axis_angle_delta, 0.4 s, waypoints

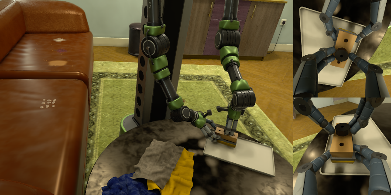R 384 61 513, 62 60 -50, 70 -72 0, 50, tips 0 -33 145, 12 32 147, -12 37 146. L 419 89 558, 0 0 -100, -77 64 0, 33, tips 0 25 145, 12 -25 146, -12 -25 146. Base. Camera 1006 -758 1284, -72 44 -53, 47 88 9

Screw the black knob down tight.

right position: 0.0 0.0 0.0; rotation: 0.43 0.90 0.03 0.1; gripper: 3.5; thumb: 0.0 1.4 -0.3; index: 0.0 -1.0 -0.2; middle: 0.0 -1.7 -0.3
left position: 0.0 0.0 0.0; gripper: 1.1; thumb: 0.0 -1.9 -0.6; index: 0.0 1.6 -0.4; middle: 0.0 1.5 -0.3
base: 0.0 0.0 0.0
